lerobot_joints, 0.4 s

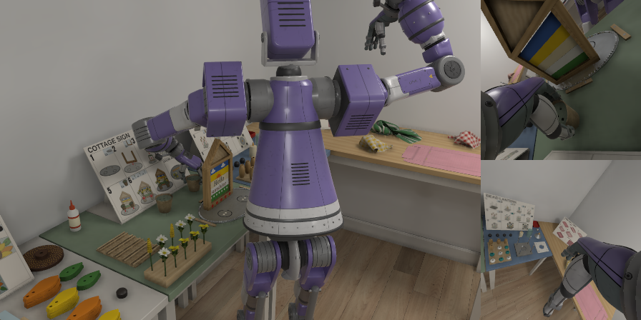R joints 136 82 -63 109 -82 113 -152, 301 -383 588, 0 0 -100, 100 0 0, 96, tips 15 -12 123, 21 106 124, 4 106 125, -13 107 122. L joints 61 48 -68 63 113 -67 -117, 462 263 49, 22 -8 -97, 33 95 0, 51, tips 19 -13 125, 21 -78 126, 4 -81 125, -13 -75 121. Torso joints 521. Base. Camera -1110 313 799, 91 -14 -39, -15 -99 0
{"right_j1.pos": 136.2, "right_j2.pos": 82.4, "right_j3.pos": -63.4, "right_j4.pos": 109.3, "right_j5.pos": -82.0, "right_j6.pos": 112.6, "right_j7.pos": -151.6, "right_grip.pos": 100, "right_thumb_x.pos": 15.0, "right_thumb_y.pos": -12.0, "right_thumb_z.pos": 123.1, "right_index_x.pos": 21.1, "right_index_y.pos": 105.7, "right_index_z.pos": 124.2, "right_middle_x.pos": 4.0, "right_middle_y.pos": 106.3, "right_middle_z.pos": 125.3, "right_ring_x.pos": -12.5, "right_ring_y.pos": 106.7, "right_ring_z.pos": 121.6, "left_j1.pos": 60.9, "left_j2.pos": 47.9, "left_j3.pos": -68.1, "left_j4.pos": 62.7, "left_j5.pos": 112.6, "left_j6.pos": -67.1, "left_j7.pos": -116.7, "left_grip.pos": 53, "left_thumb_x.pos": 19.4, "left_thumb_y.pos": -12.9, "left_thumb_z.pos": 124.7, "left_index_x.pos": 21.2, "left_index_y.pos": -77.8, "left_index_z.pos": 125.6, "left_middle_x.pos": 3.6, "left_middle_y.pos": -80.6, "left_middle_z.pos": 124.9, "left_ring_x.pos": -12.7, "left_ring_y.pos": -75.1, "left_ring_z.pos": 121.5, "t1.pos": 521.0, "forward.pos": 0.0, "left.pos": 0.0, "turn_left.pos": 0.0}

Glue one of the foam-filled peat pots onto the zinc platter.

{"right_j1.pos": 136.4, "right_j2.pos": 82.4, "right_j3.pos": -63.3, "right_j4.pos": 109.2, "right_j5.pos": -82.0, "right_j6.pos": 112.8, "right_j7.pos": -151.6, "right_grip.pos": 100, "right_thumb_x.pos": 14.9, "right_thumb_y.pos": -12.0, "right_thumb_z.pos": 123.1, "right_index_x.pos": 21.1, "right_index_y.pos": 105.6, "right_index_z.pos": 124.3, "right_middle_x.pos": 3.9, "right_middle_y.pos": 106.3, "right_middle_z.pos": 125.3, "right_ring_x.pos": -12.6, "right_ring_y.pos": 106.7, "right_ring_z.pos": 121.6, "left_j1.pos": 66.6, "left_j2.pos": 50.7, "left_j3.pos": -70.0, "left_j4.pos": 73.2, "left_j5.pos": 111.4, "left_j6.pos": -61.5, "left_j7.pos": -94.7, "left_grip.pos": 38, "left_thumb_x.pos": 16.2, "left_thumb_y.pos": -31.4, "left_thumb_z.pos": 122.4, "left_index_x.pos": 20.8, "left_index_y.pos": -74.7, "left_index_z.pos": 125.4, "left_middle_x.pos": 3.8, "left_middle_y.pos": -76.6, "left_middle_z.pos": 124.1, "left_ring_x.pos": -11.3, "left_ring_y.pos": -65.1, "left_ring_z.pos": 119.6, "t1.pos": 520.3, "forward.pos": 0.0, "left.pos": -0.1, "turn_left.pos": 0.0}
